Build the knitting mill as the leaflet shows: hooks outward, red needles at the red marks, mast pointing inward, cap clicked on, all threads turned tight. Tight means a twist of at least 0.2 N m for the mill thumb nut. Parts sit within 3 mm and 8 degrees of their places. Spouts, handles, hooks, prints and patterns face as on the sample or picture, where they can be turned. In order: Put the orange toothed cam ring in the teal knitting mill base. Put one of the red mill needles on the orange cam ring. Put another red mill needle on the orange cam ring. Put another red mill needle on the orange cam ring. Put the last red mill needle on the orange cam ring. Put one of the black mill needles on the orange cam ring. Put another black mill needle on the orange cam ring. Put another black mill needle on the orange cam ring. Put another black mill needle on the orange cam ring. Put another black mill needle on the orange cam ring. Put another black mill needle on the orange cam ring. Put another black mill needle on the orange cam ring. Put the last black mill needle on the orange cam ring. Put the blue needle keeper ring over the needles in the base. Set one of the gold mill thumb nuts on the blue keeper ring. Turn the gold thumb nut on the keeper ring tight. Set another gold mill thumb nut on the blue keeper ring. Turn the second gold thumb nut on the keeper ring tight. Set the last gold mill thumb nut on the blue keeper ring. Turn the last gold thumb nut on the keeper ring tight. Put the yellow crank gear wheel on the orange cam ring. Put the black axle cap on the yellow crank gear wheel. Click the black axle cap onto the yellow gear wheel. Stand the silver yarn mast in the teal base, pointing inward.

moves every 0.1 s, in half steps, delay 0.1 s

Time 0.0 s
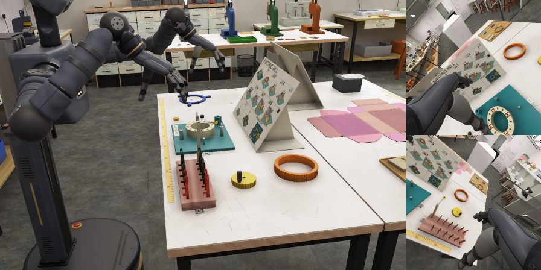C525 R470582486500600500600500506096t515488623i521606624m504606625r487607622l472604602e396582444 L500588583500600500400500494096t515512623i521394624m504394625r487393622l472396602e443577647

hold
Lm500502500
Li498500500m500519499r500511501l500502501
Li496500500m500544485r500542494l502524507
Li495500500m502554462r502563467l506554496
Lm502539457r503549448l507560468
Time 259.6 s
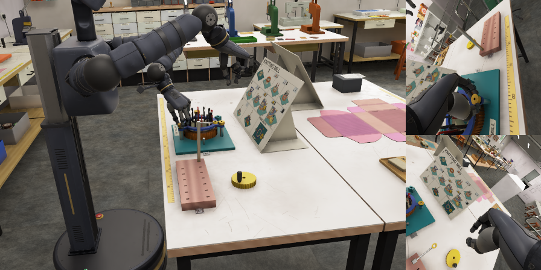C525 R521581520500600500585500553004t515533625i516561625m506543574r490540566l479539559e435560472 L472640577512599512429500570018t515469624i524435625m506437625r489457556l478458551e466572666

hold
L500502500502516499500t502484495i499508497m499506498l501500501
L500502500502536499500t503476491i498512496m499510496
L500502500500556500500t503475491
L500502500500570500500m500508497e489480545
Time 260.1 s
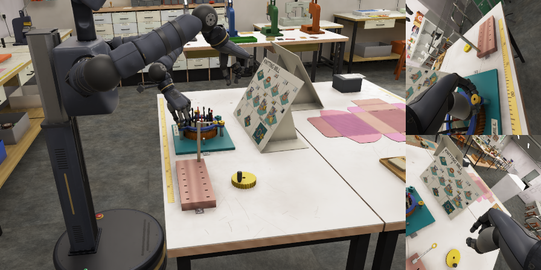C525 R521581520500600500585500553004t515533625i516561625m506543574r490540566l479539559e435560472 L473640577514598511438500579016t515469624i523436625m506438624r489457556l478458551e465572669

L499502503500572500500i499512496l500500499
L499502503501568502500e489464519
L500502500499564503500
L500500500498560501500
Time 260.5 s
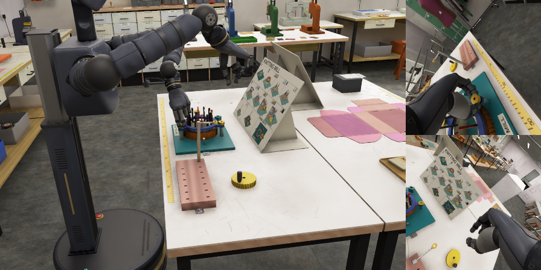C525 R521581520500600500585500553004t515533625i516561625m506543574r490540566l479539559e435560472 L473640577518598504484499599016t515468624i524436625m506438624r489457556l478458551e463566675

L500500500497546499500t501488496i499506498m500504498
L500500500498522501500t500499500i499500500m499500500
Lt500501500i500498500m500498500
Lt500502500i500497500m500497500
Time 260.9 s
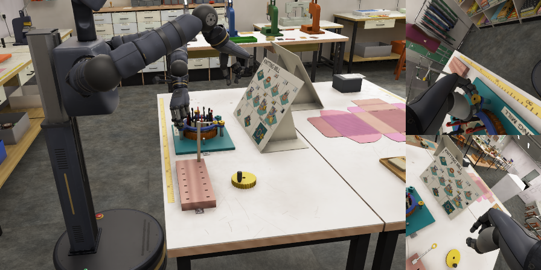C525 R521581520500600500585500553004t515533625i516561625m506543574r490540566l479539559e435560472 L473640577517598497516500599018t515469624i524435625m505437625r489457556l478458551e463568677

Lt500503500i500497500m500496500
Lt500507500i500495500m500494500r500501502l500501501
Li500497500r500502504l501503503
Lr500501503l500501504
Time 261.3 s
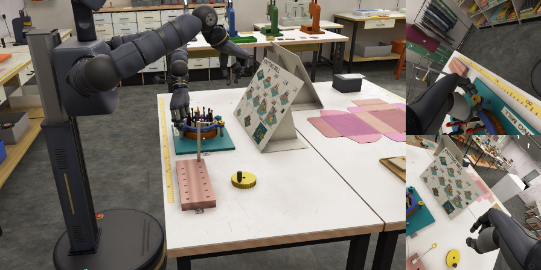C525 R521581520500600500585500553004t515533625i516561625m506543574r490540566l479539559e435560472 L473640577517598497516500599026t515473624i523431625m505432625r489458557l478458551e463569677

Lm501498500r500501506l501501503
Ll501501505
Lr500501505
Lr500500502l500500504
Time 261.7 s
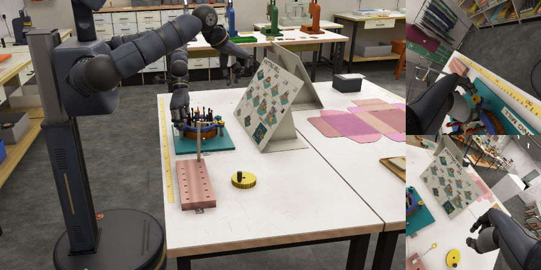C525 R521581520500600500585500553004t515533625i516561625m506543574r490540566l479539559e435560472 L473640577517598497516500599033t515477624i524429625m506429625r490459563l478461556e463569677

L500500496r500500502l500500502
L498500489
L503500482e504494481
L512500478m500500501
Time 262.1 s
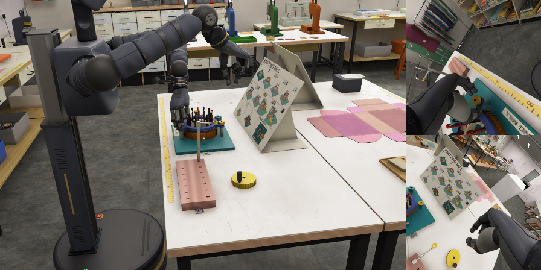C525 R521581520500600500585500553004t515533625i516561625m506543574r490540566l479539559e435560472 L473640576517599497516500599033t515478624i524429625m506429625r490460566l478461560e463569676

L516500473
L512500471t500496500
L499500469t500494500
L486500471t501493500
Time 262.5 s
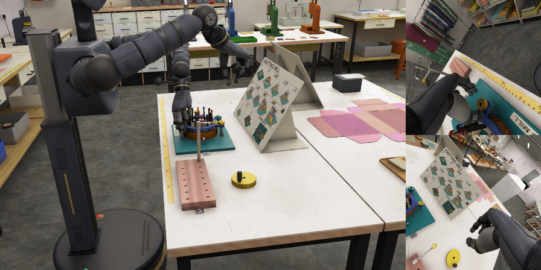C525 R521581520500600500585500553004t515533625i516561625m506543574r490540566l479539559e435560472 L475640571517599497516500599038t514483625i524429625m506429626r490460566l478461560e464569671

L473498480t503492500
L464500492t506493500
L463500509500500500500t507496500
L473502524t507500500e494482516
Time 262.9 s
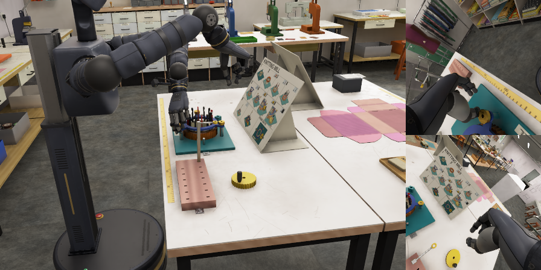C525 R521581519500600500585500553004t515533625i516561625m506543574r490540566l479539559e435560472 L472640566517598497517500599029t511474624i524429625m506429626r490460566l478461560e465568667

L490502533t506504500
L506500532t503505500
L516502525t500507501
L525502517t497509501
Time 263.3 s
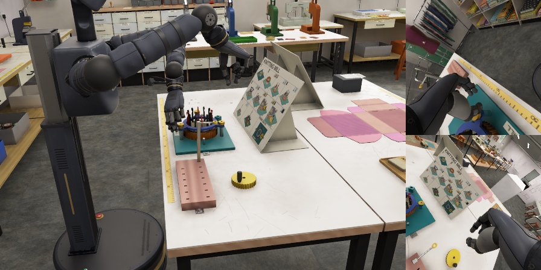C525 R521581520500600500585500553004t515533625i516561625m506543574r490540566l479539559e435560472 L468640572517598497517500599026t521470623i524429625m506429626r490460566l478461560e464566671

L530502507t494509501
L532500494t491508501
L527500483t490503500
L516500473t490497500
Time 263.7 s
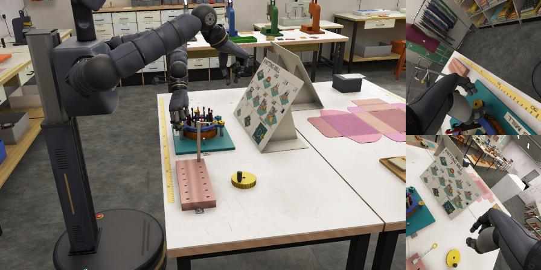C525 R520581520500600500585500553004t515533625i516561625m506543574r490540566l479539559e435560472 L473641574517598497516500599039t521484625i524429625m506429626r490460566l478461560e464568673

L501500468t494495499
L486498471t497495500e503488472
L475498483t501495500
L469500496t504495500
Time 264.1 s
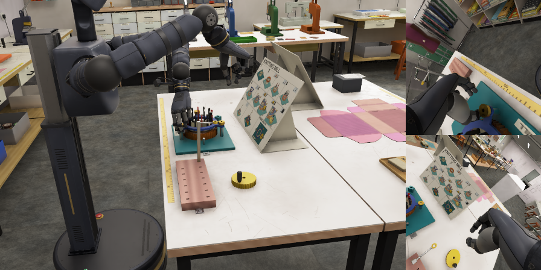C525 R521581520500600500585500553004t515533625i516561625m506543574r490540566l479539559e435560472 L474641568517598497517500599037t509482624i524429625m506429626r490460566l478461560e465568668

L467502512t507497500
L473502524t509500501
L488504534t509504501
L504504536t507508502
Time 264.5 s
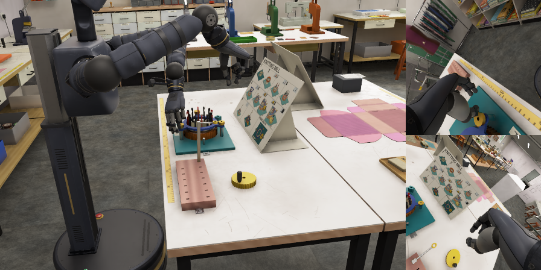C525 R521581519500600500585500553004t515533625i516561625m506543574r490540566l479539559e435560472 L468640568517598497517500599026t511470623i524429625m506429626r490460566l478461560e464565668

L518504529t504511502
L527502520t499512502
L531502508t496510501
L530500495t492507501e503506493
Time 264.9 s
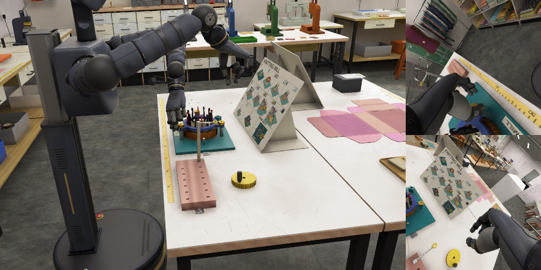C525 R520581520500600500585500553004t515533625i516561625m506543574r490540566l479539559e435560472 L470641574517599497517500599032t524476624i524429625m506429626r490460566l478461560e464567673

L525500484t491502500
L517500475t492497499
L501502471t495495499
L487500473t498493499
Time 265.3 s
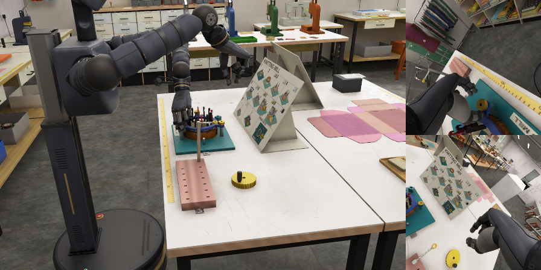C525 R521581520500600500585500553004t515533625i516561625m506543574r490540566l479539559e435560472 L475641571517599497516500599041t514486625i524429625m506429626r490460566l478461560e464568670

L483500480t501494499
Lt504493500
Lt506494500
L497500502t507496500
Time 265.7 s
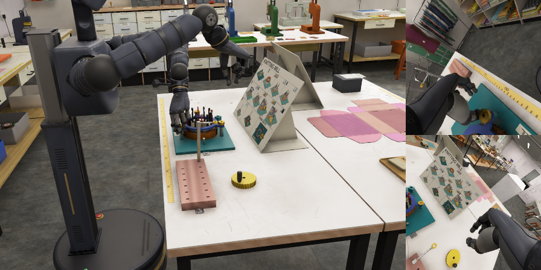C525 R521581520500600500585500553004t515533625i516561625m506543574r490540566l479539559e435560472 L473641566517598497517500599035t509479624i524429625m506429626r490460566l478461560e465568666

Lt507498500
L490502504t506500501
L478502507t505502501
L473502513t504504501e495480503
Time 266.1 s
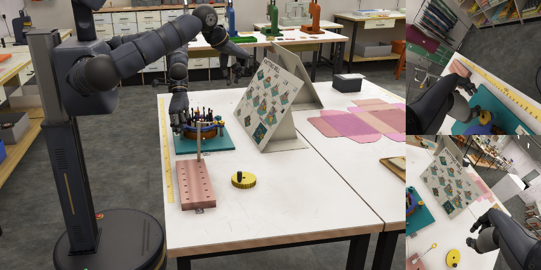C525 R521581519500600500585500553004t515533625i516561625m506543574r490540566l479539559e435560472 L472641566517598497517500599029t514473623i524429625m506429626r490460566l478461560e465567666

L478502526t504506501
L490500533t503507501
L505500535t501508501
L519500526t498508501
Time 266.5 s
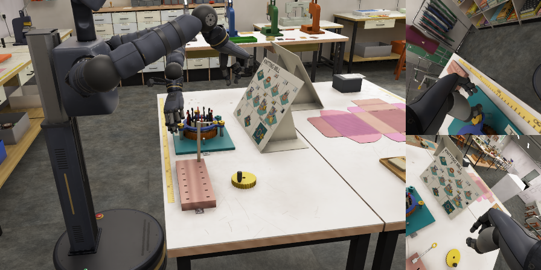C525 R520581519500600500585500553004t515533625i516561625m506543574r490540566l479539559e435560472 L468641570517598497517500599029t519473624i524429625m506429626r490460566l478461560e464564669

L526500514t497505501
L528500503t495504501
L529500493t493501500
L524500482t493498499
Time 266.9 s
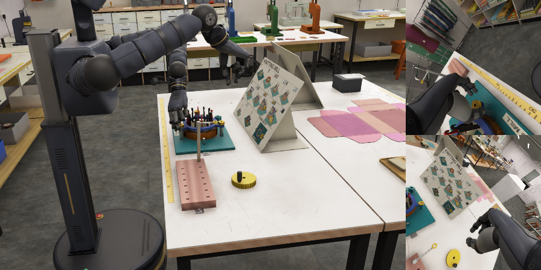C525 R521581520500600500585500553004t515533625i516561625m506543574r490540566l479539559e435560472 L472641574517599497516500599038t521483625i524429625m506429626r490460566l478461560e463566673

L513500473t495496499
L498500471t497494499
L486500474t500494499e503488475
L475498483t502494499
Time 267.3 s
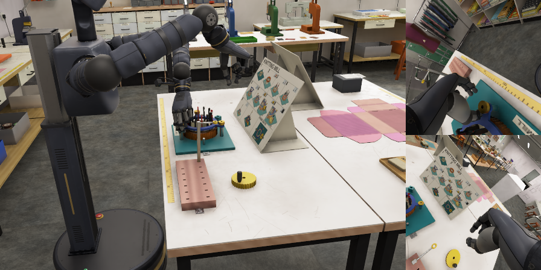C525 R521581520500600500585500553004t515533625i516561625m506543574r490540566l479539559e435560472 L475641569517599497517500599038t511483625i524429625m506429626r490460566l478461560e465568669

L466500495t505494500
L465500508t507496500
L473502524t509499501
L488502534t509504501
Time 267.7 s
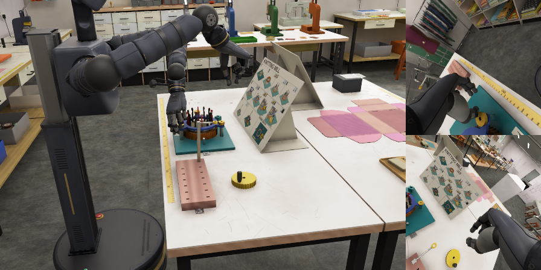C525 R521581519500600500585500553004t515533625i516561625m506543574r490540566l479539559e435560472 L470641567517598497517500599028t510472623i524429625m506429626r490460566l478461560e465565667

L505502535t506507502
L518502529t503509502
L526502519t499509502
L525502510t496509501e499502506
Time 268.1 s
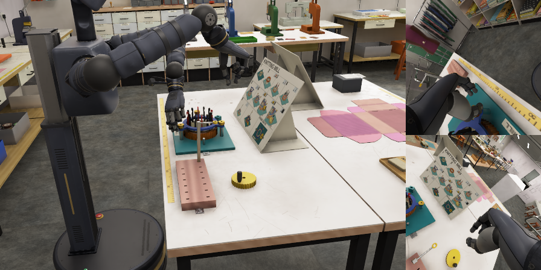C525 R521581520500600500585500553004t515533625i516561625m506543574r490540566l479539559e435560472 L469641573517598497517500599028t522473624i524429625m506429626r490460566l478461560e464565672

Lt492507501e499500503
Lt491503500
Lt492499500
Lt495497499
